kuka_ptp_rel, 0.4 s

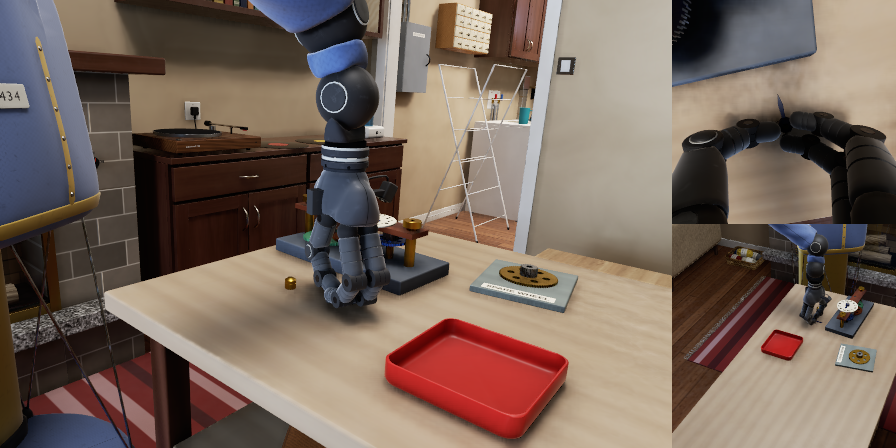R joints 120 31 -130 108 -61 17 -149, 752 -194 5, 0 0 -100, 66 -76 0, 4, tips 0 -16 158, 15 16 161, -15 6 158. Torso joints 512. Camera 845 -823 278, -15 95 -26, 98 17 4

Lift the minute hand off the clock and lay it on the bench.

GRIP(20.2)
SET_thumb({thumb_x 0.0, thumb_y -7.8, thumb_z 0.0})
SET_index({index_x 0.0, index_y 9.3, index_z 0.0})
SET_middle({middle_x 0.0, middle_y 13.2, middle_z 1.4})
